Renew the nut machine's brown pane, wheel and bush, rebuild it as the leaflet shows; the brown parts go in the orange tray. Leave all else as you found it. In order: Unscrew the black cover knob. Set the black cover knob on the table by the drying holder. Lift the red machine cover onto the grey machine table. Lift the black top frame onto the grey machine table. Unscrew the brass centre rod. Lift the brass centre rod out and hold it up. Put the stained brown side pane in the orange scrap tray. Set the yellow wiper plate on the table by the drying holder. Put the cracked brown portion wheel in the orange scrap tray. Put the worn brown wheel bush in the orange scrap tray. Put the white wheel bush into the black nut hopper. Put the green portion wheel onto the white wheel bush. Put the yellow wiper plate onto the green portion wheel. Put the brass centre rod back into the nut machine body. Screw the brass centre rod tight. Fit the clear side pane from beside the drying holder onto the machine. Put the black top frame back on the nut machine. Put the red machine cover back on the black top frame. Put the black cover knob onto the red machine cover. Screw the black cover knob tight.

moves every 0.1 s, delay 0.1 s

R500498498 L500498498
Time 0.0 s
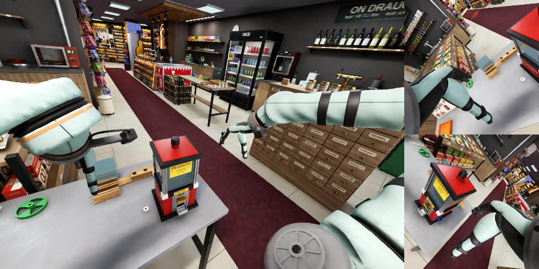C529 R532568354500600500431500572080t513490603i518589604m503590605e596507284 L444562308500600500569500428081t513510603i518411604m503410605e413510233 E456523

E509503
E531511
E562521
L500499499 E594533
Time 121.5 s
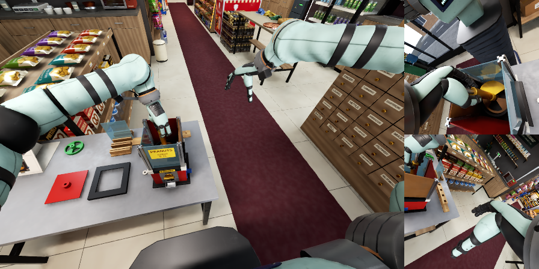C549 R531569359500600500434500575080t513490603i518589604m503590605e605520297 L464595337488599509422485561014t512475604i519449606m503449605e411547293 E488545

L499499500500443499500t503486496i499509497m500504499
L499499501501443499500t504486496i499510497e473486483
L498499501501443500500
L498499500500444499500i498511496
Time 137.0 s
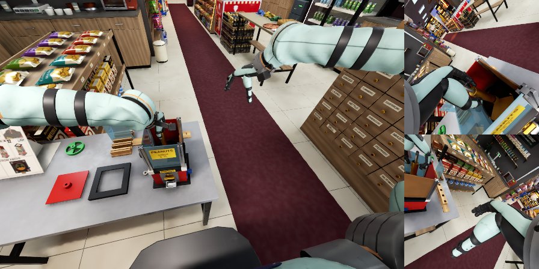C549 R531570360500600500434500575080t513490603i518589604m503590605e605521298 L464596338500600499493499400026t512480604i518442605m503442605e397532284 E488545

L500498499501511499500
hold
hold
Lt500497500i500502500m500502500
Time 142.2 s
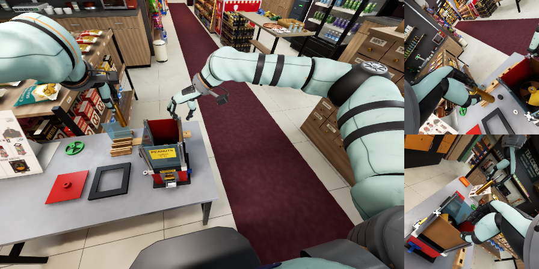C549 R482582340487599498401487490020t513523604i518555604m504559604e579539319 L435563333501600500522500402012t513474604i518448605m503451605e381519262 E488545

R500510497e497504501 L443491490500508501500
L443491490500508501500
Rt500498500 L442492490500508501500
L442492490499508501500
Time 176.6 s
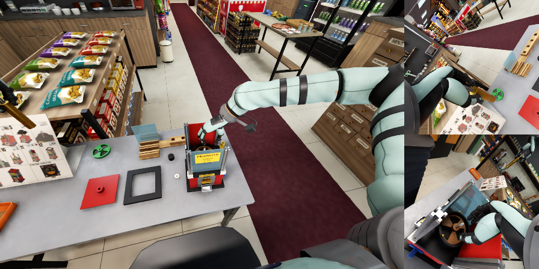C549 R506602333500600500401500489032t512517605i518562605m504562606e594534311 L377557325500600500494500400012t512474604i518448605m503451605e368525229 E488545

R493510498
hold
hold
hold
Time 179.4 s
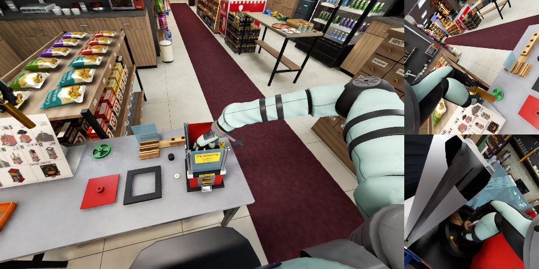C549 R503621333500600500401500486018t512524605i518555605m504553606e587544316 L377557325500600500494500400012t513474604i518448605m503451605e368525229 E488545

Rt500501500i500499500m500498500
Rt501508498i499497499m500499499
Rt501514497i499494498m500498498
Rt502516495i499491497m500496498
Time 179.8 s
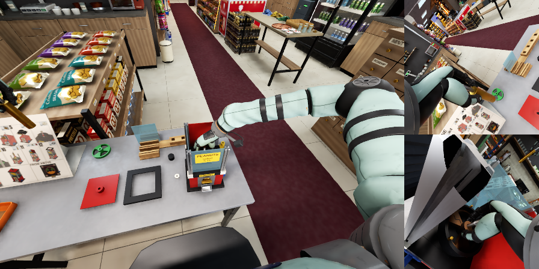C549 R503621333500600500401500486015t513524605i518554606m504551606e587544316 L377557325500600500494500400012t513474604i518448605m503451605e368525229 E488545

R502496499t501514496
R501491498500501499500t501514496i500490497m500495498
R500485498
R501478498
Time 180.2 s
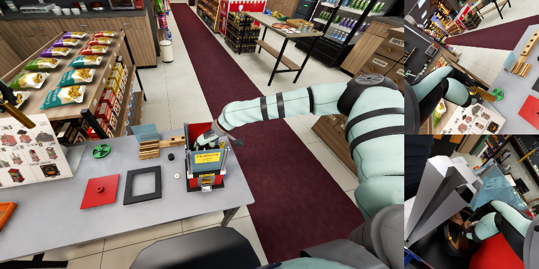C549 R503619333501600500401501487014t512526604i518554606m503551605e587543316 L377557325500600500494500400012t513474604i518448605m503451605e368525229 E488545

R501472498
R501468499
R501465499
R501465499
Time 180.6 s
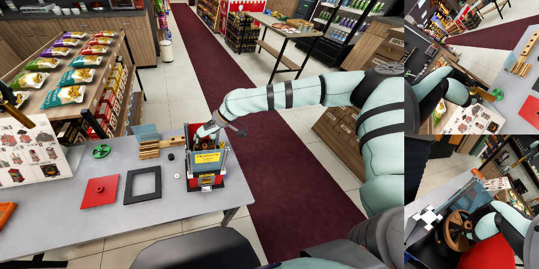C549 R503607333501600500401501487013t512526604i518553606m503551605e589537314 L377557325500600500494500400012t513474604i518448605m503451605e368524229 E488545

R501462499
R501456499e502479494
R499448498e501475493
R497442497499499500500e498474493
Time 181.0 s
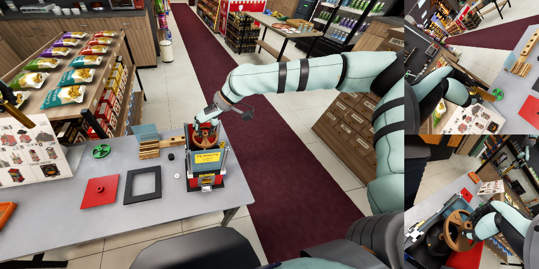C549 R503589333501600500401501487013t512526604i518553606m503551605e591528312 L377557325500600500494500400012t513474604i518448605m503451605e368524229 E488545

R486445492e489474497
R469456484500499500500e477477503
R455471478e466481508
R448487474500499500500e457487511
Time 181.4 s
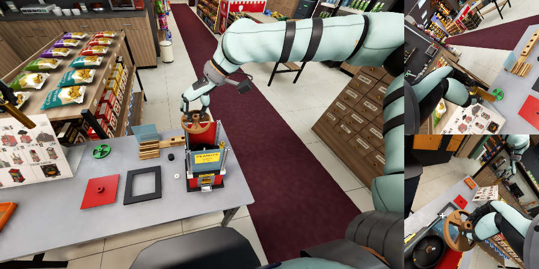C549 R493568329501600500401501485013t512526604i518553606m503551605e585517311 L377557325500600500494500400012t513474604i518448605m503451605e368525229 E488545

R445498473e451489510
R444504472500499501500e448492508
R446511472e447497506
R449519474e446501503
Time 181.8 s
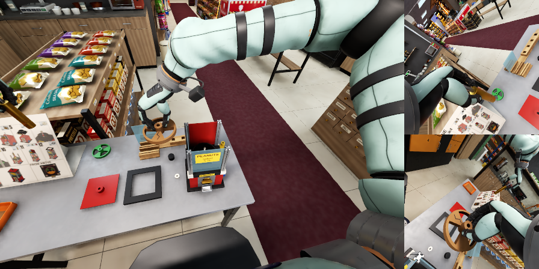C549 R468568317502600500401502484013t512526604i518553606m503551605e565511314 L377557325500600500494500400012t513474604i518448605m503451605e368525229 E488545

R454529476500499502500e447509502
R459539478e450516501
R465546482501499501500e455521500
R471551485e459526499
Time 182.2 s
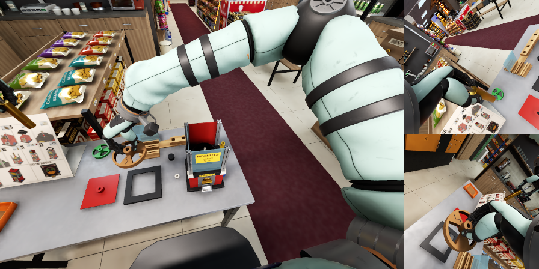C549 R448583307502600499402501482013t512526604i518553606m503551605e542514315 L377557325500600500494500400012t513474604i518448605m503451605e369525230 E488545

R474554486e462529497
R476556486500499502500e461534494
R476556487e464540493
R476555487501499501500e466544490
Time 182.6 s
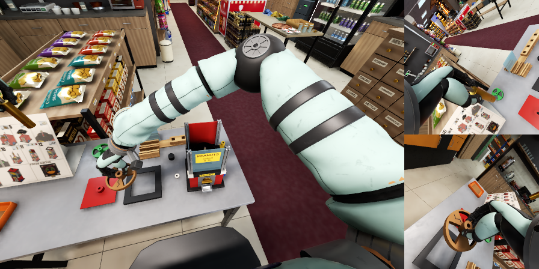C549 R436607301501600499402501481013t512526604i518553606m503551605e524526313 L378557325500600500494500400012t513474604i518448605m503451605e369524229 E488545

R477554487e470547487
R479552488
R482542489
R487531492e491543488
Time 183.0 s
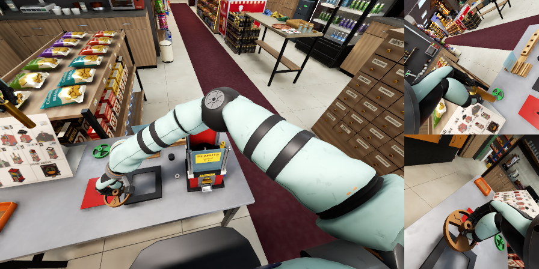C549 R425630296502600499402501480013t512526604i518553606m503551605e511546308 L378557325500600500494500400012t513474604i518448605m503451605e369524229 E488545

R493519495
R499508498
hold
hold
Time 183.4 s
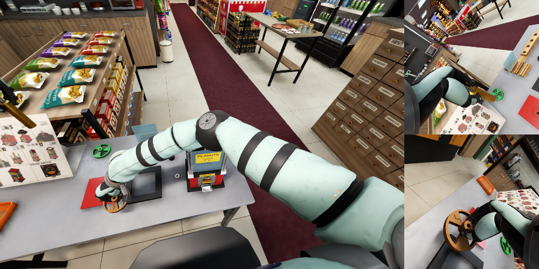C549 R422638295501600500402501480013t512526604i518553606m503551605e508558305 L378557325500600500494500400012t513474604i518448605m503451605e369524230 E488545

hold
hold
B500501500
B500505500
R501498499500499500500 B500512500
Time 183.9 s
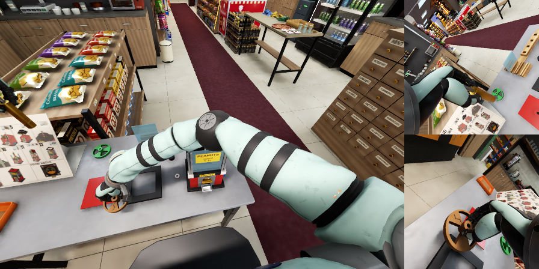C549 R422638295501600500402501480013t512526604i518553606m503551605e508558305 L378557325500600500494500400012t513474604i518448605m503451605e369525230 E488545

B500520500
B500527500
B500533500
R500499498 B500539500
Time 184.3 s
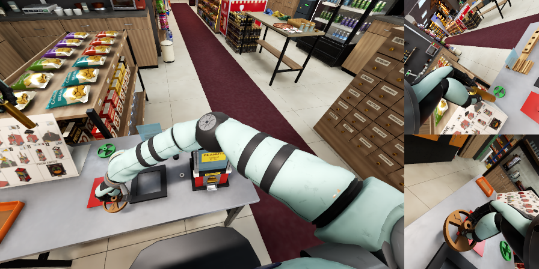C549 R421638295500600500402500480013t512526604i518553606m503551605e507559304 L377557325499600500494500400012t513474604i518448605m503451605e367525229 E488545

B500544500
B501549500
B501553501
B500557501
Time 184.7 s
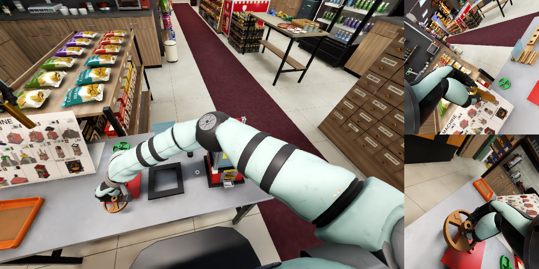C549 R422638295501600500402501480013t512526604i518553606m503551605e508559305 L377557325500600500494500400012t513474604i518448605m503451605e368525229 E488545

B500560500
B500563500
B500565500
B500566500
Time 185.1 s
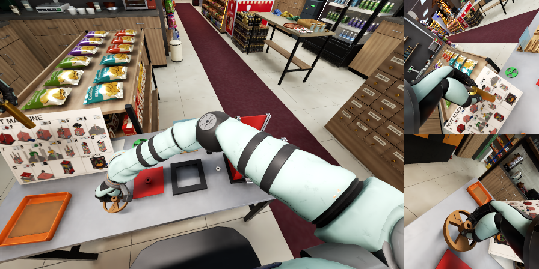C549 R422638295501600500402501480013t512526604i518553606m503551605e508559305 L377557325500600500494500400012t513474604i518448605m503451605e368525229 E488545

B500566501
B500565501
B501564500
B501563500
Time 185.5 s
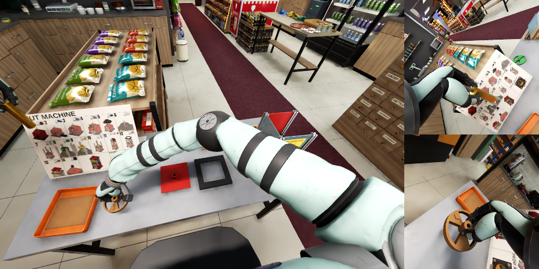C549 R422638295501600500402501480013t512526604i518553606m503551605e509559305 L378557325500600500494500400012t513474604i518448605m503451605e369525230 E488545

B500560500
Ri499489496m500496499 B500557500
B500553501
B500549501
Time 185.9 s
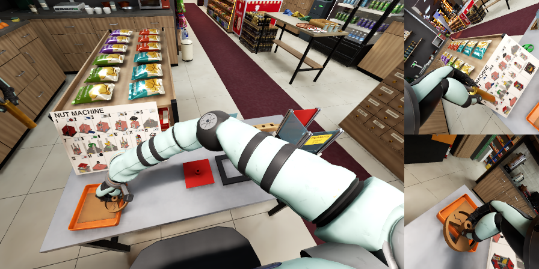C549 R423638295501600500402501480013t512526604i518553605m503551605e509558305 L378557325500600500494500400012t513474604i518448605m503451605e369524230 E488545

B500544500
B500538500
B500532500
B500526500
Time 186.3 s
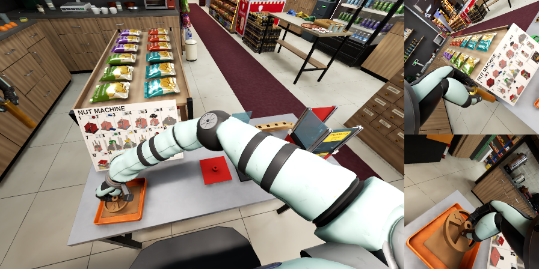C549 R423638295501600500402501480013t512526605i518553605m503550606e510558305 L378557325500600500494500400012t513474604i518448605m503451605e370524230 E488545

B500520500
B500513500
B500506500
hold
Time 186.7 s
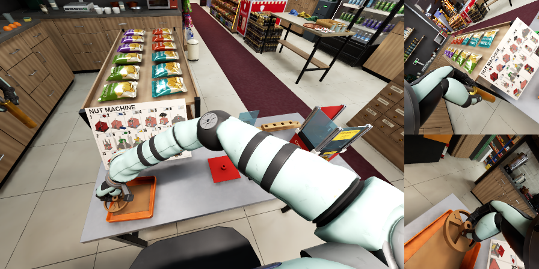C549 R423638295501600500402501480013t512526605i518553605m503550606e510558306 L378557325500600500494500400012t513474604i518448605m503451605e370524230 E488545

hold
hold
hold
hold
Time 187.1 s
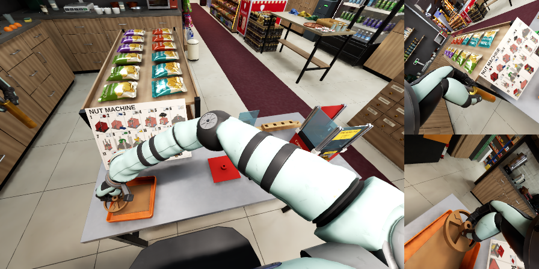C549 R422638295501600500402501480013t512526605i518553605m503550606e508558305 L378557325500600500494500400012t513474604i518448605m503451605e368524230 E488545

hold
hold
hold
hold
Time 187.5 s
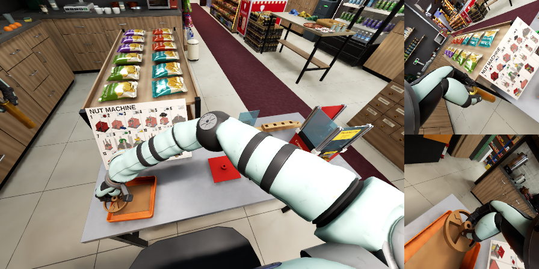C549 R422638295501600500402501480013t512526605i518553605m503550606e509559305 L378557325500600500494500400012t513474604i518448605m503451605e369525230 E488545

R505504501e504510501
R507510503500500501500e508518502
R505514502e507524498
R503515500e504525495
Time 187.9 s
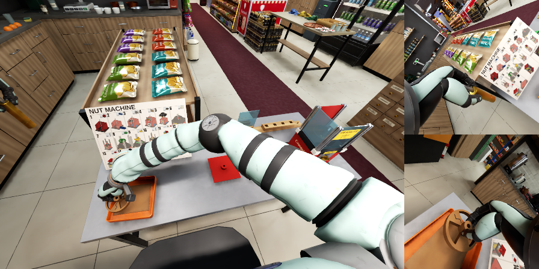C549 R423640296500600500402500479013t512526605i518553605m503550606e510562306 L378557325500600500494500400012t513474604i518448605m503451605e369524230 E488545

R502510498e502516495
Re500506497
hold
R502498499
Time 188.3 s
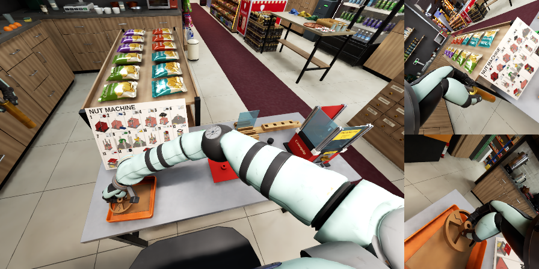C549 R424645296500600500402500480013t512526605i518553605m503550606e512569304 L378557325500600500494500400012t513474604i518448605m503451605e369524229 E488545

hold
hold
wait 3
R501497498
hold
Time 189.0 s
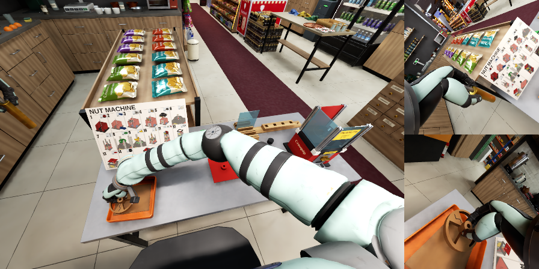C549 R424645296500600500402500480013t512526605i518553605m503550606e512569304 L378557325500600500494500400012t513474604i518448605m503451605e369525230 E488545

R501498499
hold
hold
R502507499e501512496
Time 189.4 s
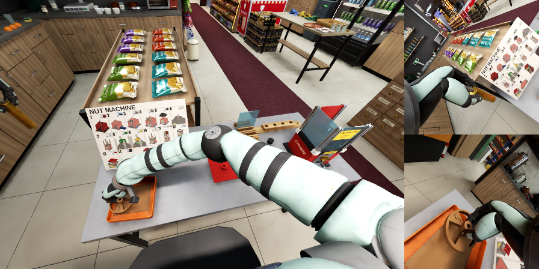C549 R424645296500600500402500479013t512526605i518553605m503550606e512569304 L378557325500600500494500400012t513474604i518448605m503451605e369525230 E488545

R503516500501501500500e503523492
R504520501e504527489
R505519501e503525488
R504516500
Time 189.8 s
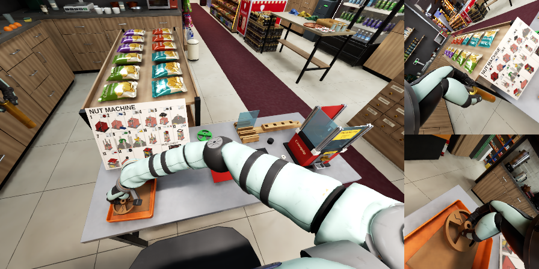C549 R424653297500600500402500480013t512526605i518553605m503550606e513576302 L378557325500600500494500400012t513474604i518448605m503451605e369525230 E488545

R502510499
R501504499
R501500499
hold
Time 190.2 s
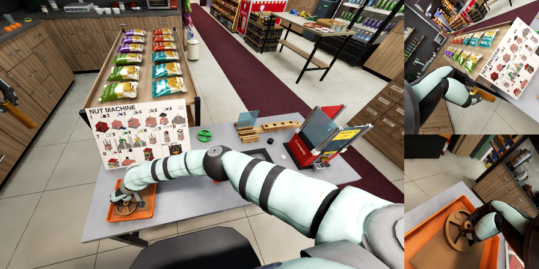C549 R425657297500600500402500480013t512526605i518553605m503550606e513582298 L378557325500600500494500400012t513474604i518448605m503451605e369525230 E488545

hold
Rt500507498i500495498m500498499
Rt500499500i500499500m500499500
Ri500501500m500501500
Rt500499500i500502500m500502500
Rt500499500i500502500m500503500
Rt500498500i500503500m500503500
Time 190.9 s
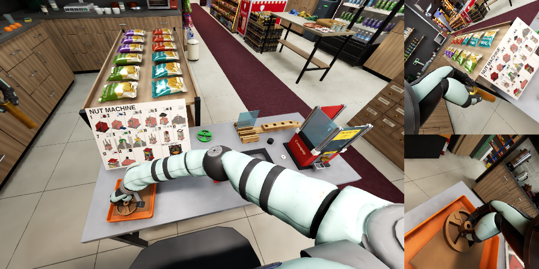C549 R425657297500600500402500480017t512523605i518555605m503552606e513582298 L378557325500600500494500400012t513474604i518448605m503451605e369525230 E488545

Rt500495500i500506500m500508500
Ri500504500
Rt501497500i500502500m500504500
hold
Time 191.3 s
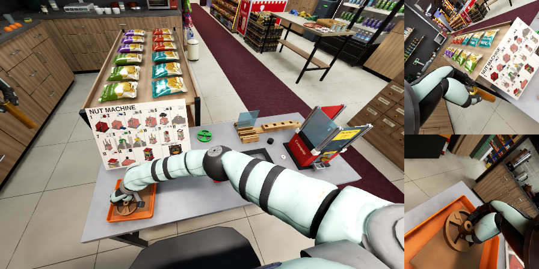C549 R425657297500600500402500480027t512520605i518560605m503559606e513582298 L378557325500600500494500400012t513474604i518448605m503451605e369525230 E488545

hold
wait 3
R502492499
R502482499
R505470501500500501500
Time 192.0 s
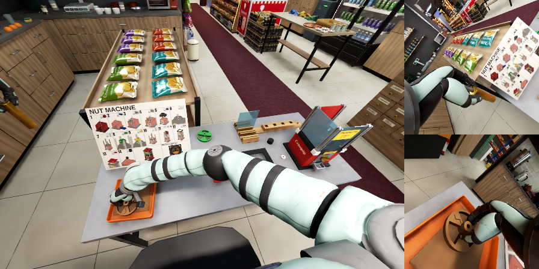C549 R425656297500600500402500480028t513519605i518560605m503559606e513581299 L378557325500600500494500400012t513474604i518448605m503451605e369525230 E488545

R510458503
R521453508
R535456515499500500500e534465532
R545460519499501500500
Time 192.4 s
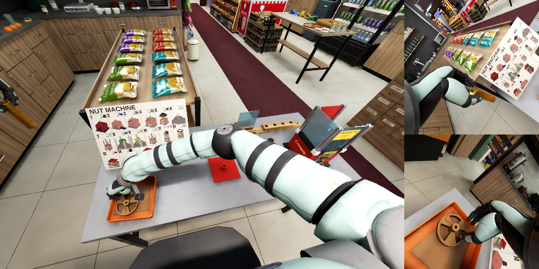C549 R429640299499600501402499481028t513519605i518560605m503559606e520569310 L378557325500600500494500400012t513474604i518448605m503451605e369525230 E488545

R549463521
R549464521499501499500
R548464521
R548465520499501499500
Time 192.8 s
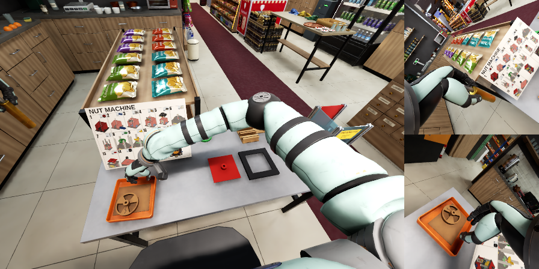C549 R449624308499600501402499482028t513519605i518560605m503559606e541555321 L378557325500600500494500400012t513474604i518448605m503451605e368524229 E488545

R549465521
R549465521
R549464521500501499500 Lt502486496
R549465521
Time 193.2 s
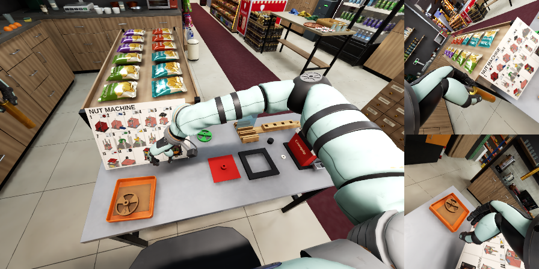C549 R470609318499600500401499484028t513519605i518560605m503559606e563545322 L377557325500600500494500400012t513474604i518448605m503451605e368524229 E488545

R549465522499501499500
R547465521
R544467519
R537473516500501500500e528486485
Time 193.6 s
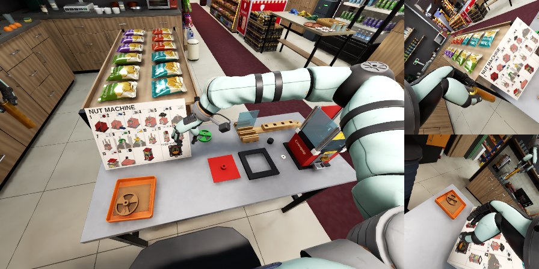C549 R490593327499600500401499485028t513519605i518560605m503559606e583537317 L377557325500600500494500400012t513475605i518448605m503451605e368524229 E488545

R528480512e518490489
R518487507
R508494503
hold
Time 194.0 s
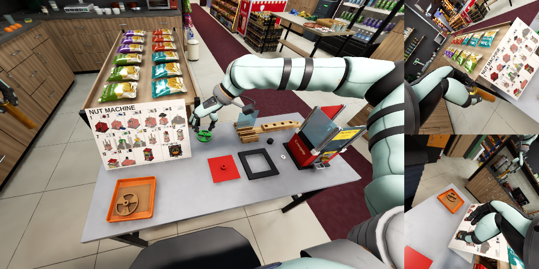C549 R502585333499600500401499486028t513519605i518560605m503559606e593533312 L377557325500600500494500400012t513475605i518448605m503451605e368525229 E488545

hold
hold
hold
hold
B500496500
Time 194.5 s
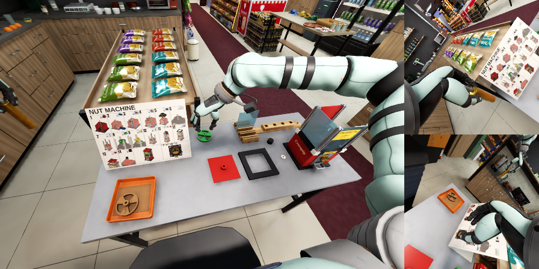C549 R503585333499600500401499486028t513519605i518560605m503559606e593533312 L377557325500600500494500400012t513475605i518448605m503451605e368525229 E488545

B500489500
B500482500
B500475500
B500467500
